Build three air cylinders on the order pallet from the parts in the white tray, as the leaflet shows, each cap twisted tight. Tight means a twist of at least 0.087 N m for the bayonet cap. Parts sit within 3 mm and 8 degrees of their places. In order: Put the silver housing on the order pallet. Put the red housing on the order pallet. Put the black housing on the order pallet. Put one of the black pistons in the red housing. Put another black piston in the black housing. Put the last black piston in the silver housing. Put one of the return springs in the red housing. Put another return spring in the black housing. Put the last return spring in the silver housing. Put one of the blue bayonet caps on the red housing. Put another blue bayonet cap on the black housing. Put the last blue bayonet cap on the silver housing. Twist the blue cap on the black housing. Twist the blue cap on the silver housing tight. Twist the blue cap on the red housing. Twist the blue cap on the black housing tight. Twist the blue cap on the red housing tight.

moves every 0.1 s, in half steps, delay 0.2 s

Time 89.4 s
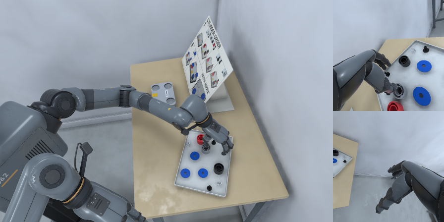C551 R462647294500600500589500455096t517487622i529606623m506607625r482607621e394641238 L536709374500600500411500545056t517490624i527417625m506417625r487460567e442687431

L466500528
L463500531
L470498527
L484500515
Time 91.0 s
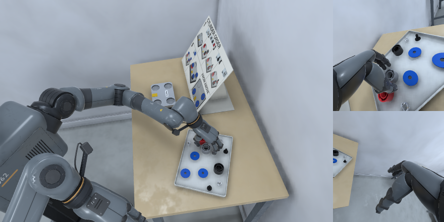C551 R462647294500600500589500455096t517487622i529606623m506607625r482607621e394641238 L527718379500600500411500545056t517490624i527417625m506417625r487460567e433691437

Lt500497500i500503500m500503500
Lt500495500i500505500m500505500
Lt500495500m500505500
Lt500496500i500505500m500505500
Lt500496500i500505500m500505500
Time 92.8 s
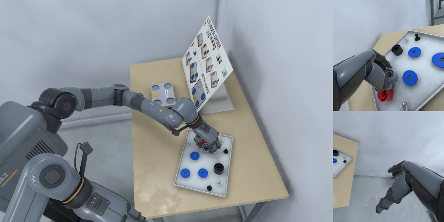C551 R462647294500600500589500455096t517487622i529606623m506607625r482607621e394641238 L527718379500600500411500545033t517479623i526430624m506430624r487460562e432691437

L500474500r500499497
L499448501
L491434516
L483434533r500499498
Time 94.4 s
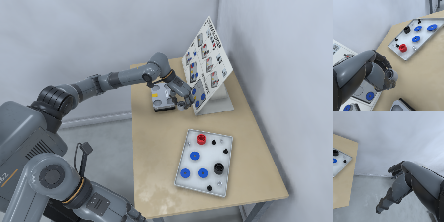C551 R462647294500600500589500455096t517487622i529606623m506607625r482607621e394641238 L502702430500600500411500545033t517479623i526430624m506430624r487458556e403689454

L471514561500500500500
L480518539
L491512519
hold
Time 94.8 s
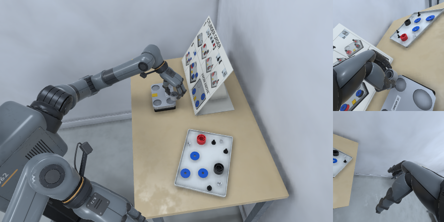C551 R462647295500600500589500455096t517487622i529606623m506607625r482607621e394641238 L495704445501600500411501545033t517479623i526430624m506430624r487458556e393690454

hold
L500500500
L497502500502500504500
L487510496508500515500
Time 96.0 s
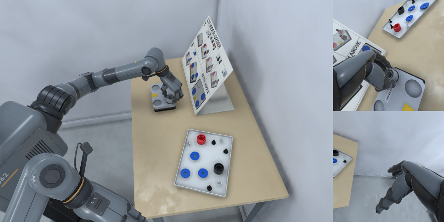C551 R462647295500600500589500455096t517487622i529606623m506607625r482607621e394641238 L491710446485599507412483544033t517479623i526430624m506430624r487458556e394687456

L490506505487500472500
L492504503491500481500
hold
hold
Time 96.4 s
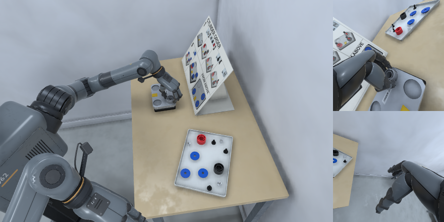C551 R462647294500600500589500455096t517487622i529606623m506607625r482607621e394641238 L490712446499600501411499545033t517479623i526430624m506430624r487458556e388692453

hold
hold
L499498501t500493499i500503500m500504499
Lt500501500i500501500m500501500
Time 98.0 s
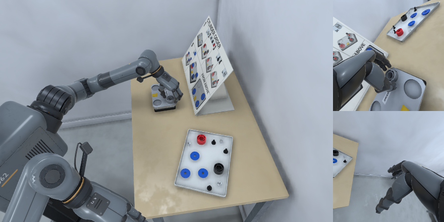C551 R462647295500600500589500455096t517487622i529606623m506607625r482607621e394641238 L490710446500600500411500545047t517485624i526422625m506422625r487460565e387693452

L542482430499492501500t500504500
L549492420500492500500
L549496417500494500500
L549498417499494499500
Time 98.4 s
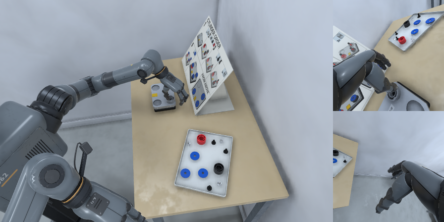C551 R462647294500600500589500455096t517487622i529606623m506607625r482607621e394641238 L497704435499600500409500541055t517489624i527417625m506417625r487460567e394691454

L549500417499492499500
L550500416500492497500
L550500416501492499500
L549502417500492500500
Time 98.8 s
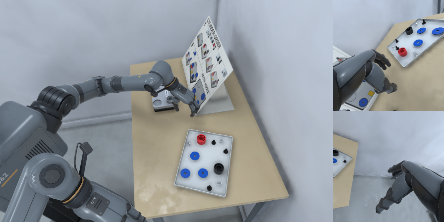C551 R462647295500600500589500455096t517487622i529606623m506607625r482607621e394641238 L509704417499600500407500536056t517489624i527417625m506417625r487460567e406690452

L546506420499492499500
L542510427499494499500
L533516443499496499500
L522522464
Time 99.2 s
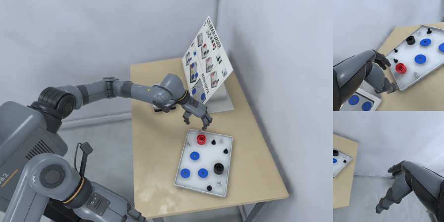C551 R462647294500600500589500455096t517487622i529606623m506607625r482607621e394641238 L519705399499600500405499531056t517489624i527417625m506417625r487460567e421688447

L510520480499498499500
L504510493
hold
hold
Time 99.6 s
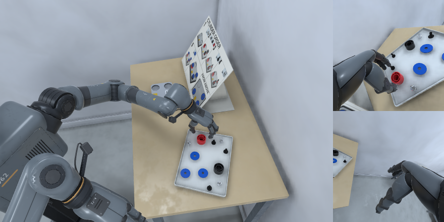C551 R462647294500600500589500455096t517487622i529606623m506607625r482607621e394641238 L524709392500600500404500529056t517489624i527417625m506417625r487460567e427690443

L497514497
L497528494
L498532496
L499530499
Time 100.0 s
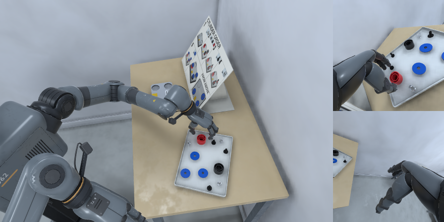C551 R462647294500600500589500455096t517487622i529606623m506607625r482607621e394641238 L523711391500600499404500529056t517489624i527417625m506417625r487460567e427690443

L500526500
L500518500
hold
hold
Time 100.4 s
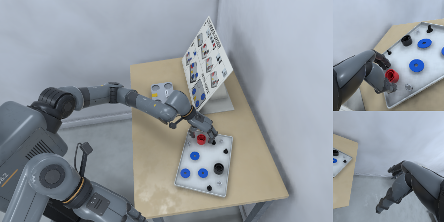C551 R462647294500600500589500455096t517487622i529606623m506607625r482607621e394641238 L523717391500600499404500529056t517489624i527417625m506417625r487460567e425692442

L499500501t500496500i500503500m500503500
Lt500494500i500505500m500505500
Lm500505500
Lt500496500i500505500m500505500
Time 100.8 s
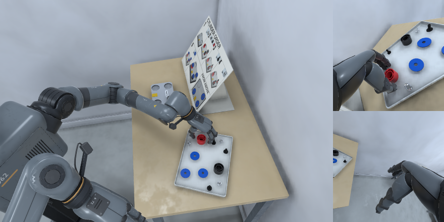C551 R462647294500600500589500455096t517487622i529606623m506607625r482607621e394641238 L523718391500600499404500529050t517487624i527420625m506419625r487460567e425693442

Lt500496500i500505500m500506500
Li500505500m500506500
Lt500496500i500505500m500506500
Lt500496500i500505500m500506500
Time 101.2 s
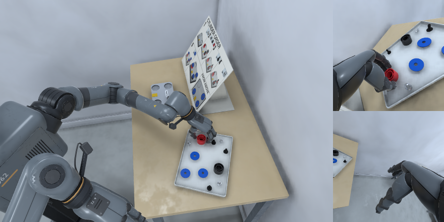C551 R462647294500600500589500455096t517487622i529606623m506607625r482607621e394641238 L523718391500600499404500529039t517482624i526426625m506427625r487460567e425693442

Lt500499500i500505500m500506500
Lt500497499i500501499m500502499
Lt501491498i500503499m500503498r500500498
Lt501485498i500504499m500504498r500500497
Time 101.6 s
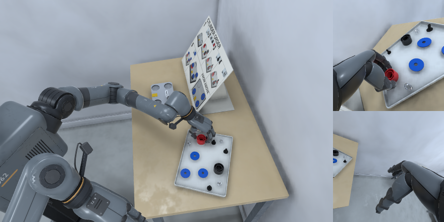C551 R462647294500600500589500455096t517487622i529606623m506607625r482607621e394641238 L523718391500600499404500529035t517482624i526430625m506431625r487460567e425693442

Lt501486498i500506499m500505498r500500497
Li499507499m500507498r500500497
Lr500500497
Lr500500497
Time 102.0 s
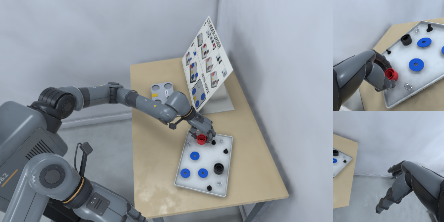C551 R462647294500600500589500455096t517487622i529606623m506607625r482607621e394641238 L523718391500600499404500529033t517479623i526429625m506430625r487460564e425693442

Lr500500497
L500496500
L500474500r500499497
L499450501
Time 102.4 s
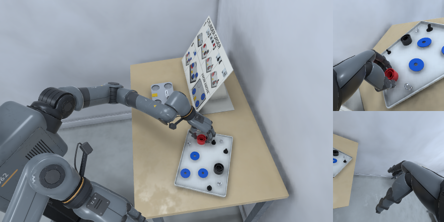C551 R462647294500600500589500455096t517487622i529606623m506607625r482607621e394641238 L523718391500600499404500529033t517479624i526429625m506430625r487460560e425693442

L492436512
L483434525r500499499
L470450551
L458470570
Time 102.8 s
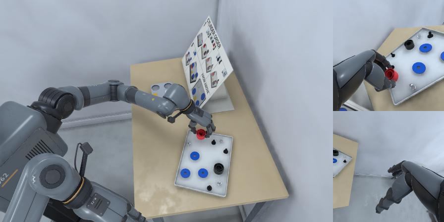C551 R462647294500600500589500455096t517487622i529606623m506607625r482607621e394641238 L522707393500600499404500529033t517479624i526429625m506430625r487459557e426690443

L451486583
L450496587
L449502589
L447502587
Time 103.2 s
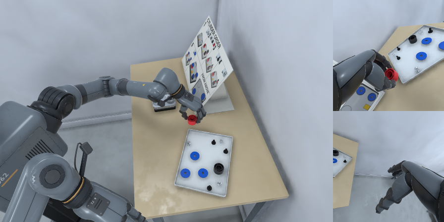C551 R462647295500600500590500455096t517487622i529606623m506607625r482607621e394641238 L511701411501600499404501529033t517479624i526429625m506430625r487458557e413689451

L447502587501500501500
L449500589
L449502589
L449502589
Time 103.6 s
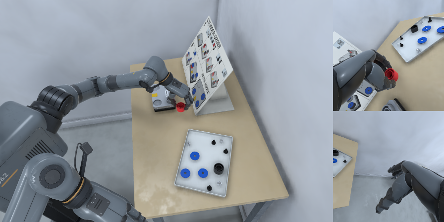C551 R462647294500600500589500455096t517487622i529606623m506607625r482607621e394641238 L501701428501600500404501529033t517479624i526429625m506430625r487458557e401691453

L449500589
L449500589
L449502589
L450502587
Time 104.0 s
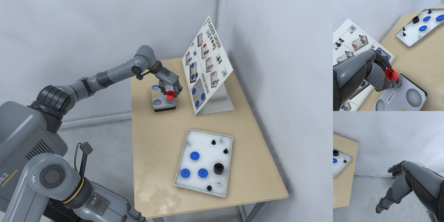C551 R462647294500600500589500455096t517487622i529606623m506607625r482607621e394641238 L488701449500600500404500529033t517479624i526429625m506430625r487458557e386692453

L453504581
L456508571
L467514554
L480516536
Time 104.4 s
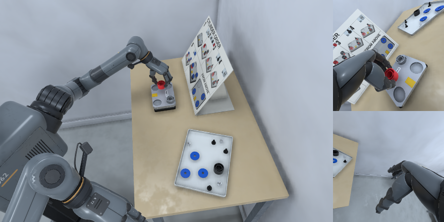C551 R462647295500600500589500455096t517487622i529606623m506607625r482607621e394641238 L479702465500600500404500529033t517479624i526429625m506430625r487458557e380692453

L491510516
L497504503
L500500500
hold
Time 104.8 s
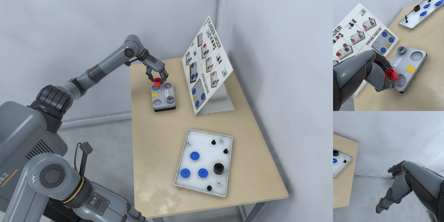C551 R462647295500600500589500455096t517487622i529606623m506607625r482607621e394641238 L474705472500600500404500529033t517479624i526429625m506430625r487458557e377692452

L499502499501500501500
L490510493505500515500
L481518491508500527500
L487518493507500522500
L497516494503500514500
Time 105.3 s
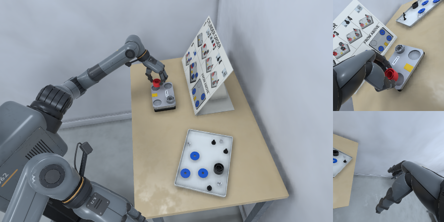C551 R462647295500600500589500455096t517487622i529606623m506607625r482607621e394641238 L473706471492600502405492529033t517479624i526429625m506430625r487458557e377691453

L501512499
L500510500
L500510500500500497500
L500510500498500493500
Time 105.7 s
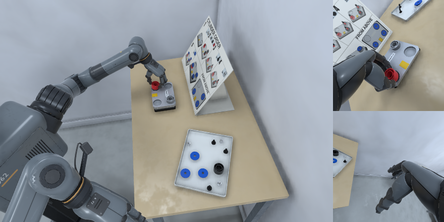C551 R462647294500600500589500455096t517487622i529606623m506607625r482607621e394641238 L472709470483598505406483529033t517479624i526429625m506430625r487458557e378688455

L496508502495500479500
L492510503492500471500t499487498m500505499r500499499
L493508505492500479500
L497504503497500492500
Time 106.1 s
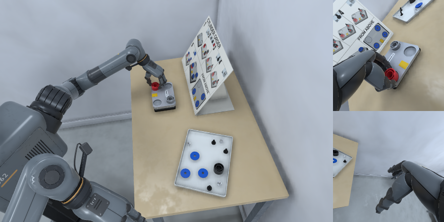C551 R462647294500600500589500455096t517487622i529606623m506607625r482607621e394641238 L471711470494600502404493529033t518480624i526429625m506431624r487458557e375691452

hold
hold
Lt501491498i500506499m500504499
Lt500497500i500502500m500501500
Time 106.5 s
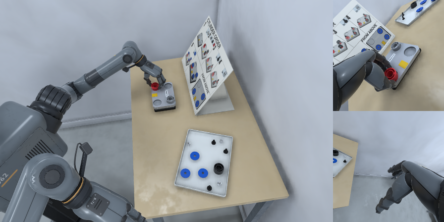C551 R462647294500600500589500455096t517487622i529606623m506607625r482607621e394641238 L471712470500600500404500529032t516479624i526429625m506431625r486457556e372694449

Lt500501500i500499500m500499500
Lt500502500i500499500m500499500
Lt500502500i500498500m500498500
Lt500502500i500498500m500497500
Lt500505500i501495500m500493500r500501502
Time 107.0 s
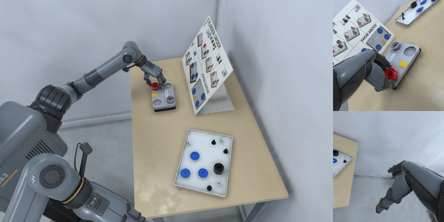C551 R462647294500600500589500455096t517487622i529606623m506607625r482607621e394641238 L471712471500600500404500529036t516481624i526427625m506430625r486457556e372694449

Lt501505500m500493500r500501505
Lt501503500r500501506
Lr500501505
L501496499r500501505
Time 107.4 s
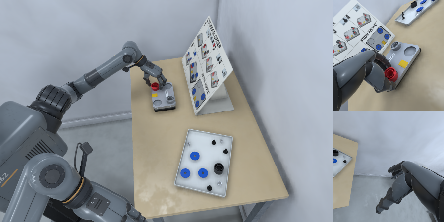C551 R462647294500600500589500455096t517487622i529606623m506607625r482607621e394641238 L471712471500600500404500529046t516485624i526422625m506423625r487458559e372694449

L504476493500502500500r500501504
L511458483500504500500t500501500i500498500m500498500r500501503
L525462458500510500500t500504500i500495500m500495500
L539478430500516500500r500500501
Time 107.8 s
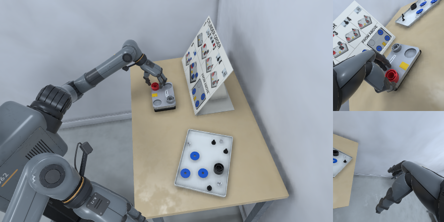C551 R462647295500600500589500455096t517487622i529606623m506607625r482607621e394641238 L472707469500600500405500530048t517486624i526421625m506421625r487460566e373693450

L550492413500520500500
L553498407500522500500
L554498406500524500500
L554498406500524500500
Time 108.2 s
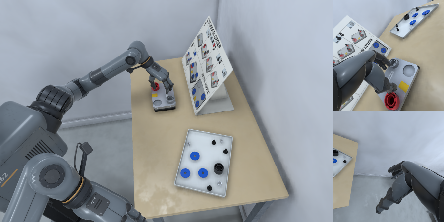C551 R462647294500600500589500455096t517487622i529606623m506607625r482607621e394641238 L481705454500600500409500542056t517489624i527417625m506417625r487460567e379693452

L553498407499522499500
L553500407499522499500
L553500407499522499500
L553498407499522499500
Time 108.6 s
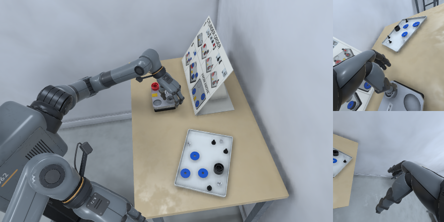C551 R462647294500600500589500455096t517487622i529606623m506607625r482607621e394641238 L493704433500600500418500557056t517489624i527417625m506417625r487460567e392692453

L552498404499522499500
L554500406500522500500
L553500407500522500500
L553498407499522499500
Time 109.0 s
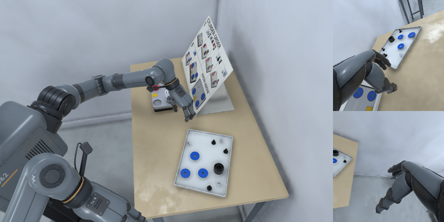C551 R462647294500600500589500455096t517487622i529606623m506607625r482607621e394641238 L506705410499600500430499572056t517489624i527417625m506417625r487460567e412688452

L554498406499522499500
L554498406500522497500
L554498406498522496500
L554500406497522497500
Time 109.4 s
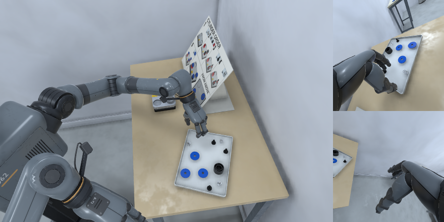C551 R462647295500600500589500455096t517487622i529606623m506607625r482607621e394641238 L517704392499600501442499581056t517489624i527417625m506417625r487460567e426685447

L554500406499522499500
L553502407499522499500
L547506413499522499500
L542512422499518499500
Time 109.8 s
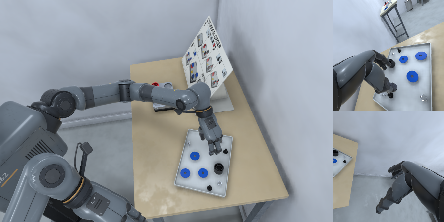C551 R462647295500600500589500455096t517487622i529606623m506607625r482607621e394641238 L529704372499600501456499590056t517489624i527417625m506417625r487460567e443682434

L531522442499512499500
L520526464499508499500
L508518483
hold
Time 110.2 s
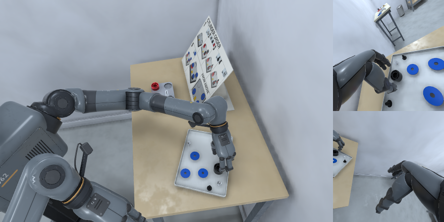C551 R462647294500600500589500455096t517487622i529606623m506607625r482607621e394641238 L537708358499600500467499595056t517489624i527417625m506417625r487460567e454680419

hold
hold
L497514497
L495526493
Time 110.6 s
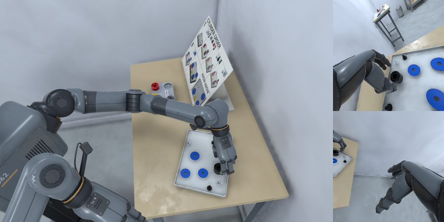C551 R462647295500600500589500455096t517487622i529606623m506607625r482607621e394641238 L538710356500600500468500595056t517489624i527417625m506417625r487460567e455680417

L496532496
L499530499
L499524499
L499516499
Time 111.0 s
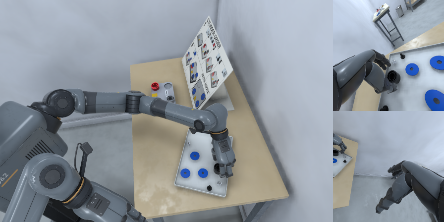C551 R462647294500600500589500455096t517487622i529606623m506607625r482607621e394641238 L537715356500600500468500595056t517489624i527417625m506417625r487460567e454682417

hold
L500502500
Lt500496500i500502500m500503500
Lt500494500i500504500m500505500
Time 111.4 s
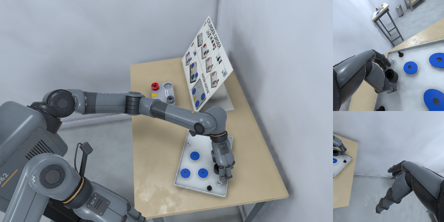C551 R462647294500600500589500455096t517487622i529606623m506607625r482607621e394641238 L537718355500600500468500595056t517489624i527417625m506417625r487460567e453683416

Lm500505500
Lt500496500i500505500m500506500
Lt500496500i500505500m500506500
Lt500496500i499506500m500506500
Lt500496500i499506500m500506500
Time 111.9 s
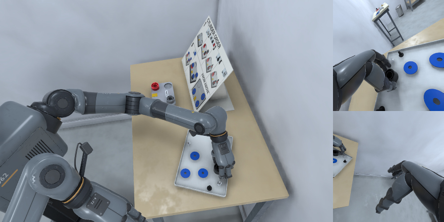C551 R462647294500600500589500455096t517487622i529606623m506607625r482607621e394641238 L537718355500600500468500595045t517484624i526421625m506423625r487460567e453683416

Lt500496500i499507500m500506500
Lt500501500i499507500m500501500
Lt500498499i500502499m500502499
Lt501491498i500503498m500504498r500500499
